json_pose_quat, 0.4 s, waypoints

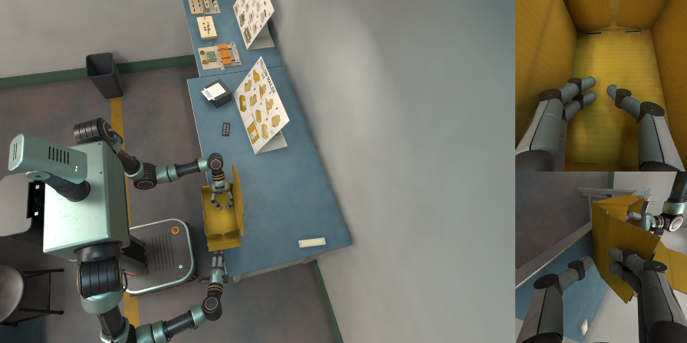R 407 -201 873, 30 85 -44, -5 47 88, 21, tips 0 -20 145, 12 18 146, -12 18 147. L 468 25 824, -1 -70 -71, -99 11 -10, 14, tips 0 17 146, 12 -15 147, -12 -14 146. Base. Camera 411 -397 2167, 18 38 -91, 96 -26 8
{"right": {"position": [0.407, -0.201, 0.873], "rotation": [0.141, 0.057, 0.846, 0.512], "gripper": 0.021, "thumb": [0.000, -0.020, 0.145], "index": [0.012, 0.018, 0.146], "middle": [-0.012, 0.018, 0.147]}, "left": {"position": [0.468, 0.025, 0.824], "rotation": [0.250, 0.605, -0.700, 0.285], "gripper": 0.014, "thumb": [0.000, 0.017, 0.146], "index": [0.012, -0.015, 0.147], "middle": [-0.012, -0.014, 0.146]}, "base": [0.000, 0.000, 0.000]}

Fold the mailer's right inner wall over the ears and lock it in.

{"right": {"position": [0.455, -0.150, 0.897], "rotation": [0.141, 0.000, 0.887, 0.440], "gripper": 0.022, "thumb": [0.000, -0.021, 0.145], "index": [0.012, 0.020, 0.147], "middle": [-0.012, 0.019, 0.146]}, "left": {"position": [0.466, 0.026, 0.818], "rotation": [0.254, 0.608, -0.697, 0.281], "gripper": 0.016, "thumb": [0.000, 0.016, 0.146], "index": [0.012, -0.016, 0.146], "middle": [-0.012, -0.020, 0.149]}, "base": [0.000, 0.000, -0.001]}
